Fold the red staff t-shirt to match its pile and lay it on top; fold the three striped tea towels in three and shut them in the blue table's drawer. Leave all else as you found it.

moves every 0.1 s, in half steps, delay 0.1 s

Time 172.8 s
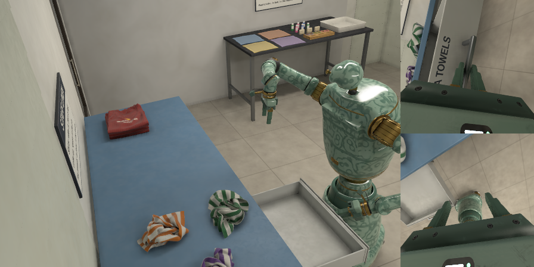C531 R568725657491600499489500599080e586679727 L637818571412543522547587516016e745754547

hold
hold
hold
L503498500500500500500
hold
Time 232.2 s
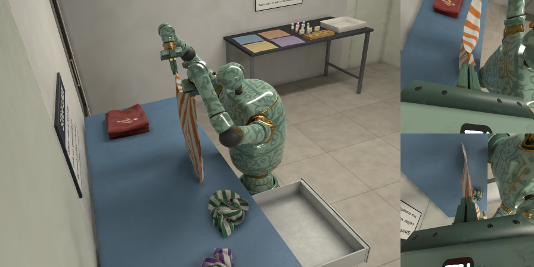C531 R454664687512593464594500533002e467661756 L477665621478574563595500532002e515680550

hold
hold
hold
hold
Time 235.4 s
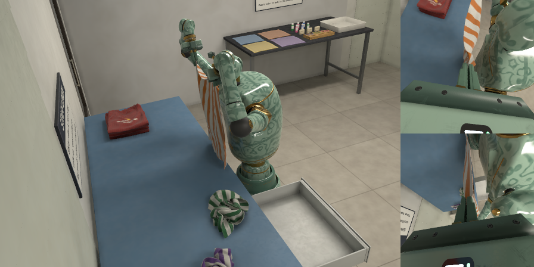C531 R481665714516587453595500532002e466667791 L504665645479575563595500532002e527682570

R481514493 L481516493
R461520486 L461520486
R447524482 L447524482
R444524482 L446524481
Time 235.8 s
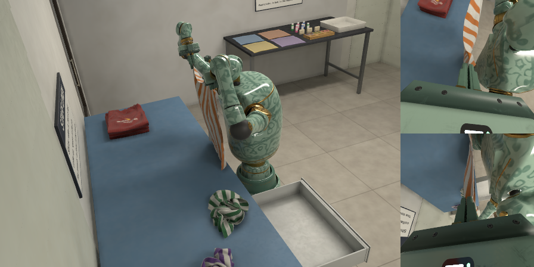C531 R475669712516587453595500533002e465669791 L498669644479575563595500532002e527685569

R447522482 L449522481
R450524483 L453522483
R453530483 L454530484
R456536486 L456536486
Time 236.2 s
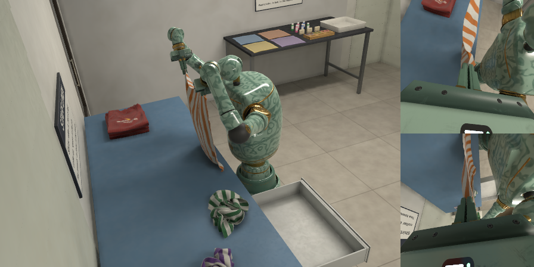C531 R464674708516587453595500533002e461672789 L488674640479575563595500532002e525689568

R458538486 L458538486
R458540486 L460538485
R458540486 L460540485
R458540486e490514498 L458540486
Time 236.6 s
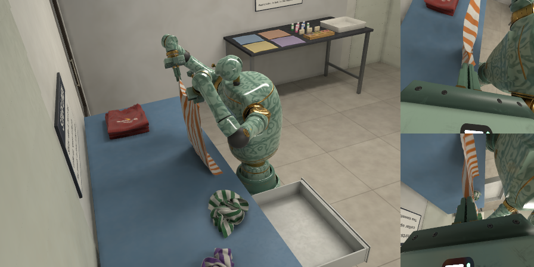C531 R454684705517587453595500533002e457677788 L477683636479575563595500532002e524695567

R458538486 L458538486
R460538487 L461538486
R458540486 L461540486
R458540486 L458540486
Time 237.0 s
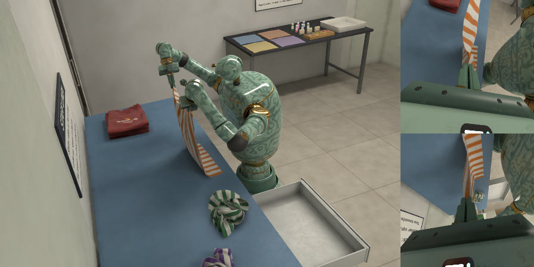C531 R446691702517587453595500533002e455679787 L469691633479575563595500532002e523698567

R458540486 L457542484
R458542486 L458542486
R457544484 L458544486
R456544486 L456542486
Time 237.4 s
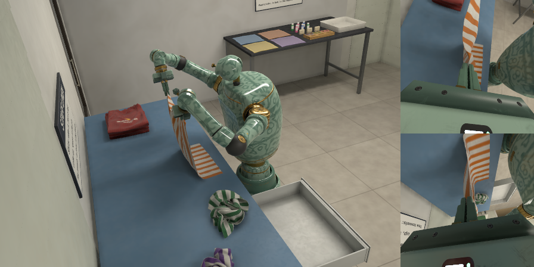C531 R437700699517587453594500533002e452683785 L460700630479575563595500532002e521703567

R456544486 L456542486
R457544484 L457544484
R457544484 L458544486
R456544486 L457544484
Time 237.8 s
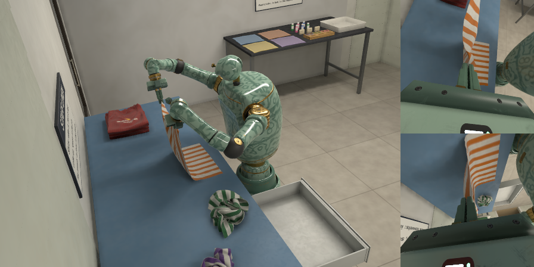C531 R427710696517586453594499533002e448687782 L451709627479575563595500532002e518707568

R456544486 L456542486
R460540487 L461540486
R476524491 L476526491
hold
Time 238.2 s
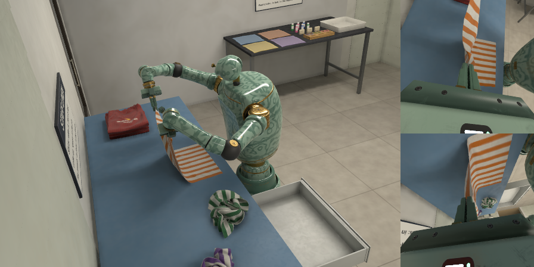C531 R418719693517586453594499533002e445691777 L442718624479575563595499532002e515710570

R501498502
hold
hold
hold
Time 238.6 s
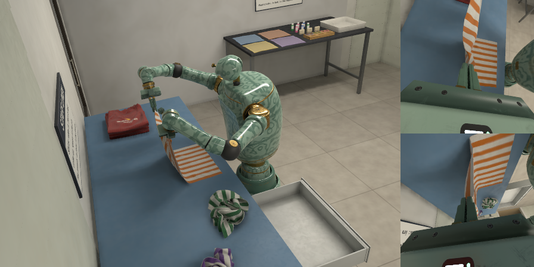C531 R418719692517586452595500533002e445692777 L441719624478575563595500533002e515710570

hold
hold
hold
hold
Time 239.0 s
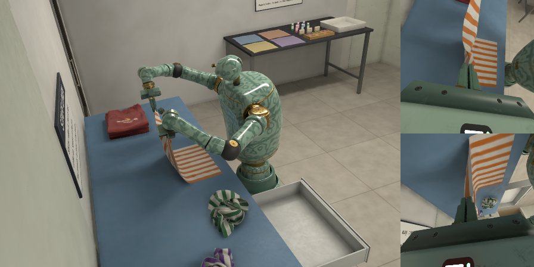C531 R418719692517586452595500533002e445692777 L441719624478575563595500533002e515710570

hold
hold
hold
hold
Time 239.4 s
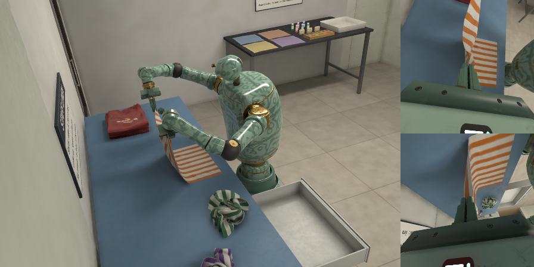C531 R418719692517586452595500533002e445692777 L441719624478575563595500533002e515710570

hold
hold
hold
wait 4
R485518495502500506500 L486518493501500504500
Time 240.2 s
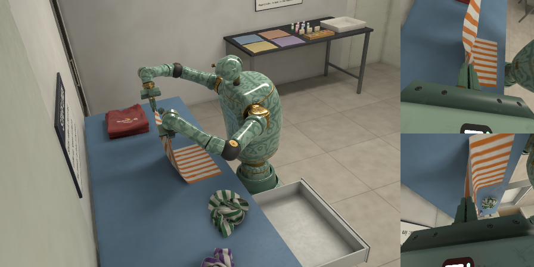C531 R418719692517586452595500533002e445692777 L441719624478575563595500533002e515710570

R467538489504500510500 L473538484499500508500
R457548487502502511500 L464548481498500510500
R457546487502502511500 L464546481497500508500
R460544490502500511500 L467544484497500508500
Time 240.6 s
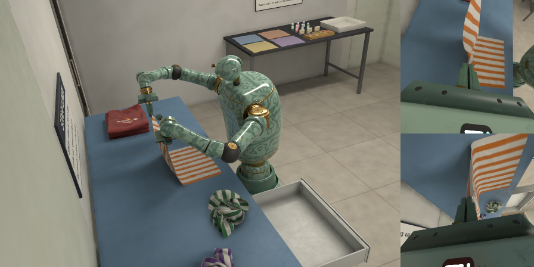C531 R411727690511588454595505532002e444694774 L435727621475574562595505532002e514714570

R458544489503500513500 L469546482496500511500
R460546487503502513500 L467546481496500511500
R460546487502502514500 L467546481498498510500
R464546489501500513500 L468546485495498510500
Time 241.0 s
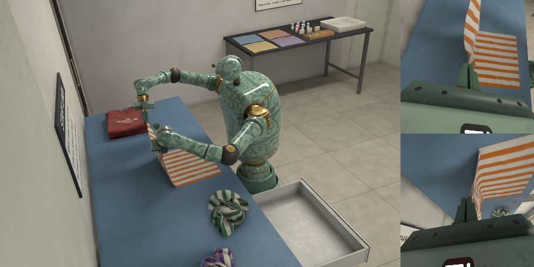C531 R402736688503590456594512532002e442697770 L428736617470573561594512532002e513718572

R468546491501500513500 L471546488494500511500
R470544489502502514500 L471544491494500511500
R470544489502502514500 L471546491494498511500
R471544491502502514500 L471546491494498511500
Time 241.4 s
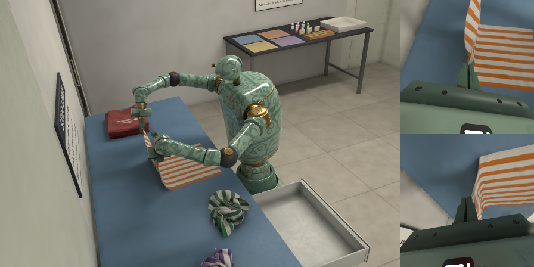C531 R395746685495590457593521532002e440702767 L422746614465573558593520531002e511722573

R471546491502502514500 L472546490494498511500
R471546491500502516500 L471544491495500512500
R475544490501502513500 L474544491495500512500
R493540498499500511500 L495540497494500511500
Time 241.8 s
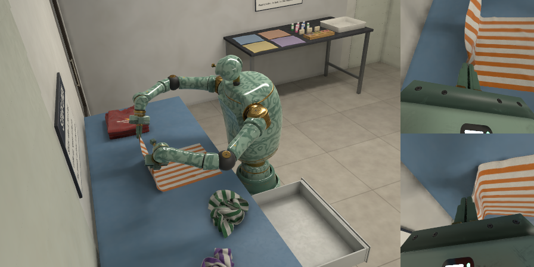C531 R388756683485590458590529531002e439707764 L415756612458572555591529531002e509727575

R517536507498500510500e505512530 L518534505495498510500
R529534512496500511500 L530532511498500510500
R532532512495500510500 L532532512498500510500
R537534512498500507500 L535534512497500505500
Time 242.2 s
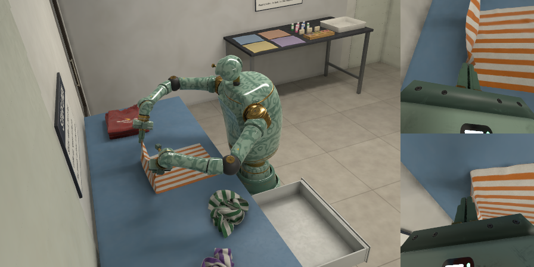C531 R392765685478587456588537530002e440711770 L419765613452571552588537530002e516734573

R542534514500500506500 L542534514495500504500
R546532516501502504500 L546532516495500504500
R546532516501502504500 L547532514495498504500
R546532516502500506500 L546532516497498503500
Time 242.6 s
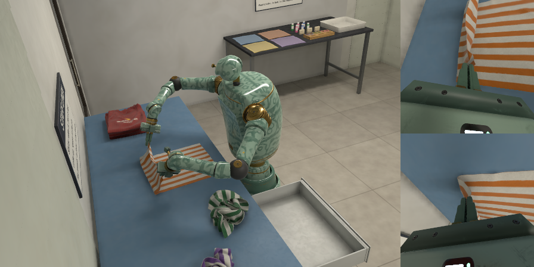C531 R400771687474586457587540529002e442713776 L427772616450571550587540530002e523737570

R544534514502500506500 L546532516497500503500
R543530516503502503500 L543528516496500501500
R539526514504502502500 L540526515497498500500
R537524515504502502500 L539524514496498498500
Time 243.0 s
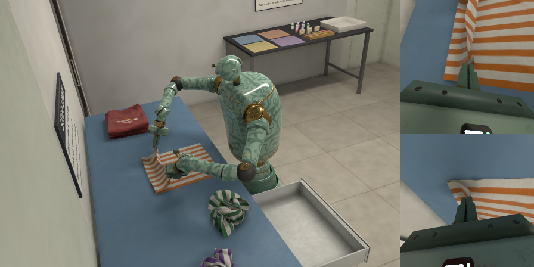C531 R409778690471586459586543529002e443716780 L436778619448572547586542529002e531740568

R537524512504502502500 L539524514496498498500
R537524512504502502500 L537524512496498498500
R535522512504502502500 L536522511
R524514509 L522512507497500500500
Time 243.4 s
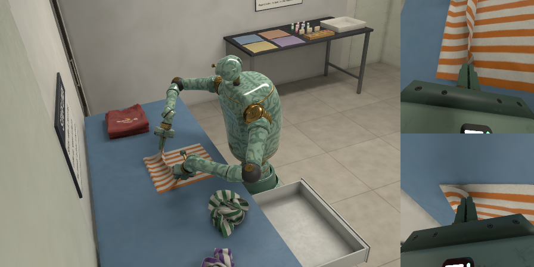C531 R417783693469587462585543529002e444718783 L444784622449574544586542529002e536741567

L508504503
hold
hold
hold
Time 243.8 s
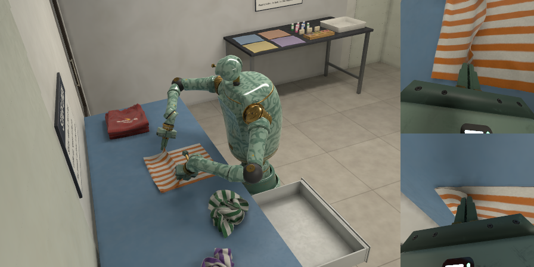C531 R419785694469587462586543529002e445719783 L446785622449574544586542529002e538741566

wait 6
R501500502 L504500502
R508506503 L511506504497498500500
R515514505 L518514505496496501500
R519518507498500501500 L522516507494496502500
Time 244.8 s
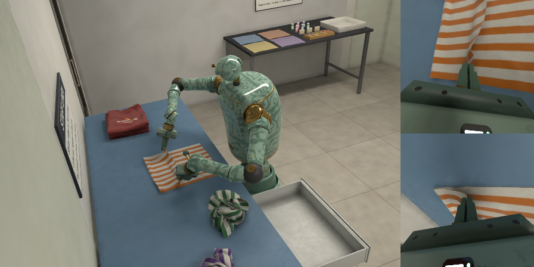C531 R420786694469587462585543529002e445719783 L447786623448574542586543529002e539741566

R518516505 L522514507496498501500
R513510502 L514508507497500500500
R504502502
hold
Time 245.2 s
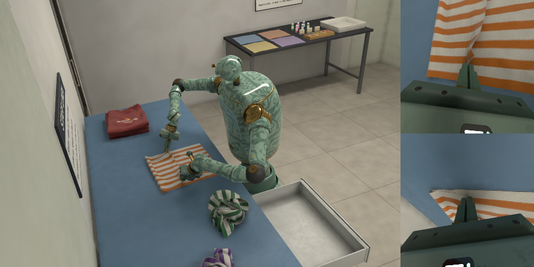C531 R423789695469587462585543529002e446721785 L450788624447575540585544529002e541742566

hold
hold
R503496503500500500513 L504498499500500497513
R505494503502500499528 L508496501502500496528
R507494505503500497500 L508494501502500496500
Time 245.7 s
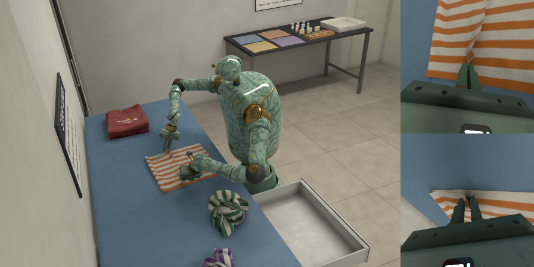C531 R423788695469587462585543529027e446721785 L451788624448576540586543529019e541742566

R507490505503500495500 L508490501500500494500
R506472510504500486500 L512472495501498486500
R508452515507500478500 L515452492503498476500
R509440516509500474500 L517440493502498472500
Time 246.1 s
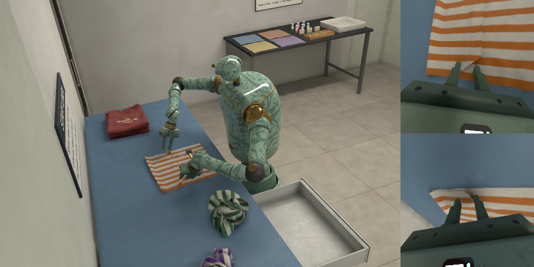C531 R424784697475590464588536530030e446719786 L453784624454579540588536531030e541740565

R514440517509500474503 L522440494502498472503
R533444519505500475500 L535446504500498473500
R553450520501498477500e511472522 L553450515500500476500
R562452523500498479500e515476527 L564452521500500479500
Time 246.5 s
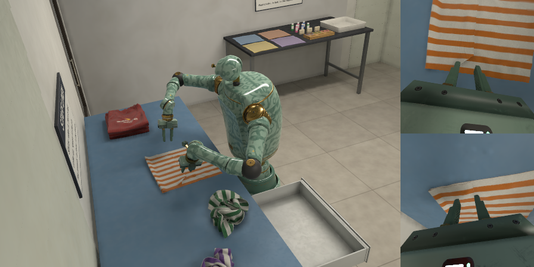C531 R429772701493595469593518532033e446711787 L459772623470586541593517532033e537733564

R565452523498500480500e518480530 L565452523498500480500
R564452521498500480500 L564452521497500479500
R561456521498500480500 L561456521498500480500
R539472511499498487500 L539470514499500487500
